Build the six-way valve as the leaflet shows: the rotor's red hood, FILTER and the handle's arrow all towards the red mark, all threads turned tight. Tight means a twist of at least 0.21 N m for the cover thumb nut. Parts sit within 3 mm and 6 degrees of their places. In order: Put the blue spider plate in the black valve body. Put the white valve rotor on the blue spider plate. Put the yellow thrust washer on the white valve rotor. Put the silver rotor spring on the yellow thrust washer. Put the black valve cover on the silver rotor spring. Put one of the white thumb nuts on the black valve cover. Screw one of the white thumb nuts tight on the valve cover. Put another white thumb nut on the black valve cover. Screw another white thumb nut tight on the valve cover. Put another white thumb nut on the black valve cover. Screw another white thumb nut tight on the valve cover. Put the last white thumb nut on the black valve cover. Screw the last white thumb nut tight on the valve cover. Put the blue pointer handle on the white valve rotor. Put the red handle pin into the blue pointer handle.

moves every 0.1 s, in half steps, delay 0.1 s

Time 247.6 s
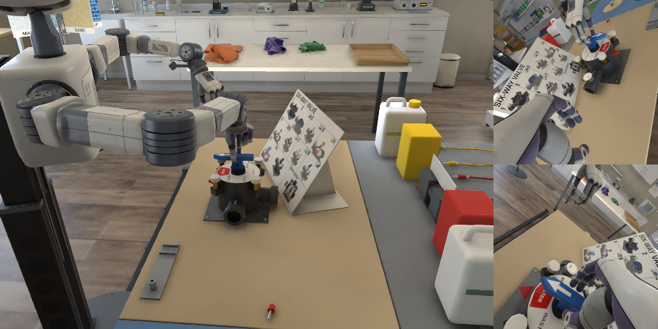C528 R492636521500600500511500599036t515521624i523572625m506572625r490541563l479539557e466576421 L468632605500600500429500570035t515478624i523429625m507428625r490460566l479460559e377577654

R499468502l500500502e498480499
R499480502r500499501l500500501
Rr500499501
hold
R501500498
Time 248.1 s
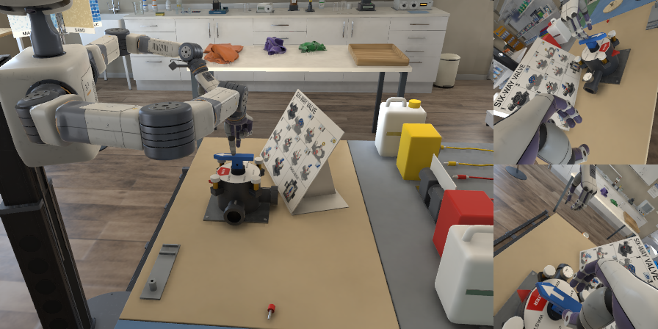C528 R492631521500600500511500599036t515521624i523572625m506572625r490540566l479539559e466573421 L467632605500600500429500570035t515478624i523429625m507428625r490460566l479460559e377577654

hold
Ri500502501
Rt500492501i499510502m499492496
Rt500481502i496521502m499479480
Rt501473500i494528499m499473461
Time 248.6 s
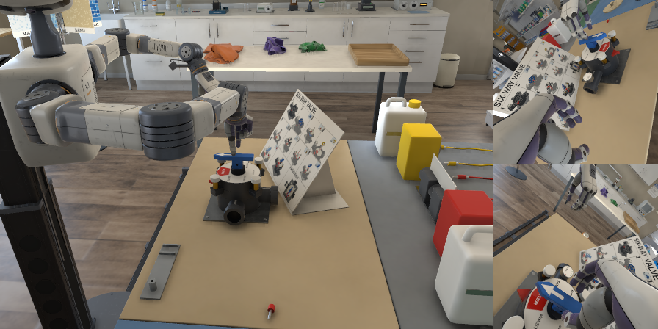C528 R492631521500600500511500599044t514513625i522583627m506562619r490540566l479539559e466573420 L467632605500600500429500570035t515478624i523429625m507428625r490460566l479460559e377577654

Rt501475498m500481456
Rt500484497i496513497m501492474
Rt500492498i497505498m501499489
Rm501500496
hold
